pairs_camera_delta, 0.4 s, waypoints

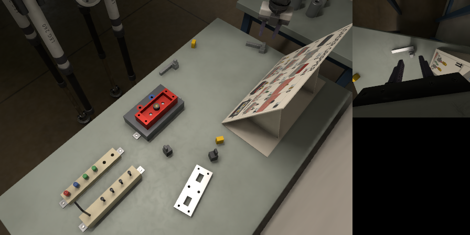R 361 -330 1026, 1 49 87, 94 28 -17, 40. Base. Camera 823, -2 -50 -87

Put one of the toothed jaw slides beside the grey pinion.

position x=+1 y=+35 z=+54 rotation rx=-0.3 ry=+0.4 rz=-0.2 | base forward=+0 left=+0 turn_left=+0.0
